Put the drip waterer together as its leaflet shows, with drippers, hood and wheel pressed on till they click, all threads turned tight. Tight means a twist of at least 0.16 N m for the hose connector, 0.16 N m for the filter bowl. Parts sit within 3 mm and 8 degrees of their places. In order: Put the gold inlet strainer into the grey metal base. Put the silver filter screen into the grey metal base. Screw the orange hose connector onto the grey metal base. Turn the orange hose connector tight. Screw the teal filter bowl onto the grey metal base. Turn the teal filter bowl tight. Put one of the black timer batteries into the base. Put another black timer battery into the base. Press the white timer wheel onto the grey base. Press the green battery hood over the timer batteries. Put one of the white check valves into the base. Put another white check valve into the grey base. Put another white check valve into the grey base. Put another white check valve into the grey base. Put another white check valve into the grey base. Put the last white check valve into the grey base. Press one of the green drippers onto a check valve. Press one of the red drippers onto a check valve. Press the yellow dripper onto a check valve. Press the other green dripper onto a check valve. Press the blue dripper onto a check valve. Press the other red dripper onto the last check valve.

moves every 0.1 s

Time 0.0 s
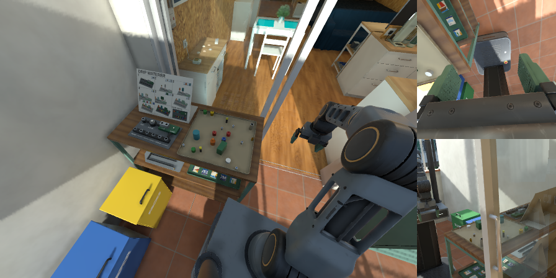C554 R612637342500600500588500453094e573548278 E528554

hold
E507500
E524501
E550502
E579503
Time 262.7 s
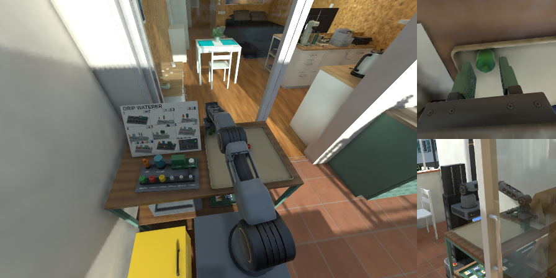C547 R505668422500600500598500520040e521597341 E493547

R500507500
hold
R500501500
hold
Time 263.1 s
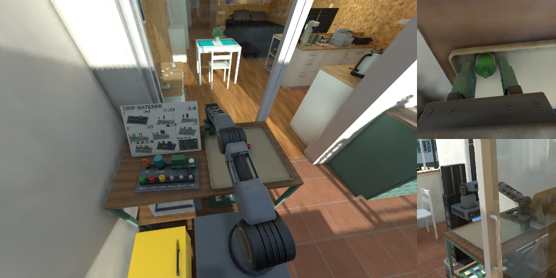C547 R505670422500600500598500520040e521598341 E493547

hold
hold
R500499500500500500460
hold
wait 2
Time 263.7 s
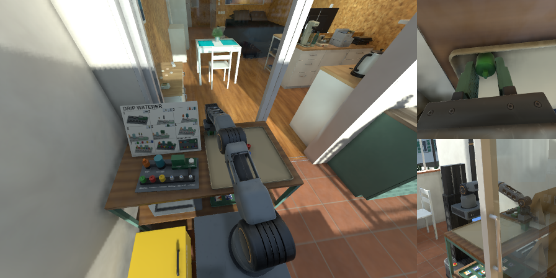C547 R505670422500600500598500520030e521598341 E493547

hold
hold
R500495499
R501486498
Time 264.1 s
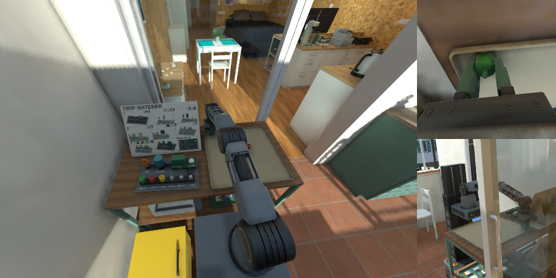C547 R505668421500600500598500520027e521597341 E493547

R503480490
R507481476
R511484464500501500500
R515488453499502500500
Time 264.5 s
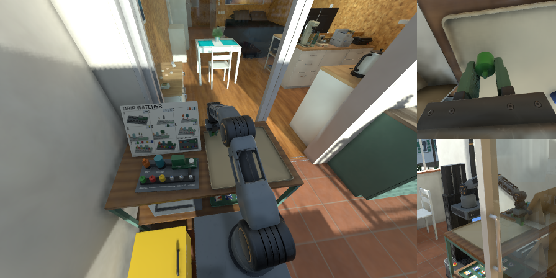C547 R509661410500600501598500519027e523579335 E493547

R516491445499502500500
R514493440499502500500
R508493439499502500500
R497493439499503500500
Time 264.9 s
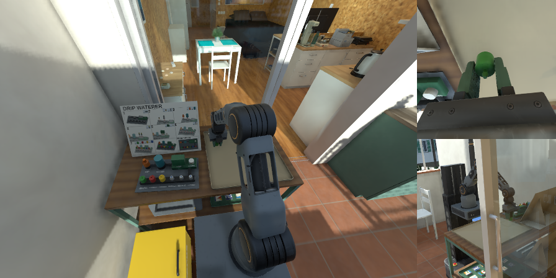C547 R513658384500600501599500516027e526558319 E493547

R484493440
R471493446499502500500
R461493452499502500500
R454493458499502500500
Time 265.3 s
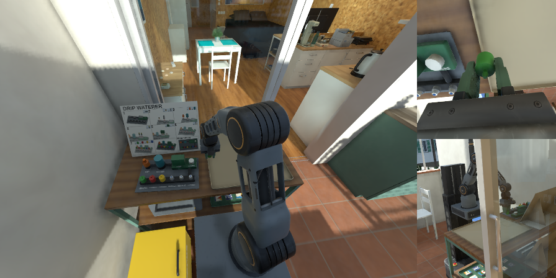C547 R502655364500600500599500513027e523548304 E493547

R449493462499502500500
R446493466499503500500
R445494468500503501500
R445495469500502501500
